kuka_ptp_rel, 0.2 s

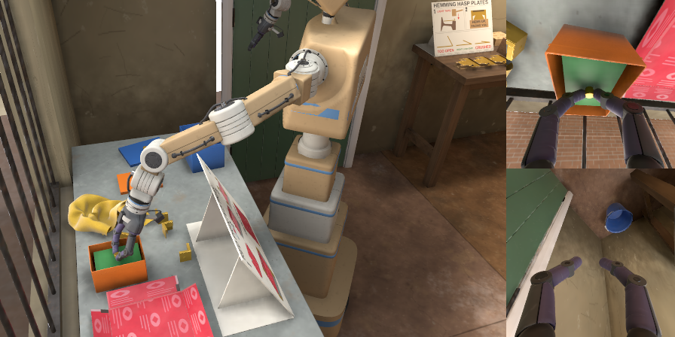R joints 120 73 -107 130 -77 -11 58, 396 -394 241, 48 0 -88, 4 100 2, 26, tips 0 -22 146, 0 21 147. L joints 91 74 -122 55 -42 1 40, 374 755 82, 28 34 -90, -77 63 0, 9, tips 0 11 145, 0 -14 146. Torso joints 518. Base. Camera -209 1472 1018, 23 -77 -59, -95 -32 5

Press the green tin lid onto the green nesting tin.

R: GRIP(26.3)
L: PTP_REL {A1 1.51, A2 0.55, A3 0.30, A4 0.34, A5 -1.48, A6 -0.38, A7 -0.92}
L: GRIP(0.0)
